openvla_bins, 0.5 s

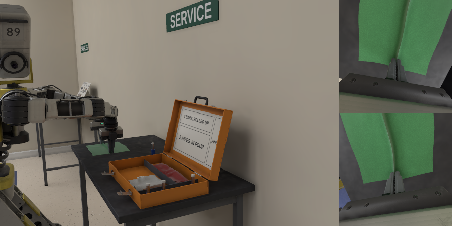R -302 193 1624, -5 95 31, 90 -9 43, 2. L -387 168 1805, 10 99 0, -90 10 -43, 2. Base. Camera 450, -3 -99 -16

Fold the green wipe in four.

128 108 124 128 130 128 0 128 108 125 129 130 127 0 128 128 128
